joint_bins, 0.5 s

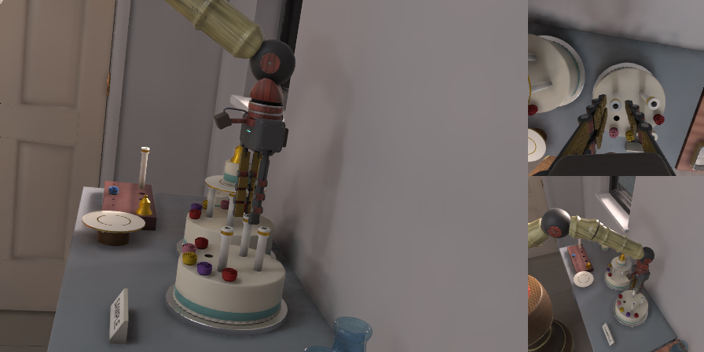R joints 42 34 16 69 -1 61 -31, 556 -477 180, -1 -1 -100, -19 -98 1, 34. Torso joints 248. Base. Camera -105 -1398 509, 58 78 -22, 81 -56 15

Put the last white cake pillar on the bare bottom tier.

116 98 135 156 128 123 145 66 128 128 128 128
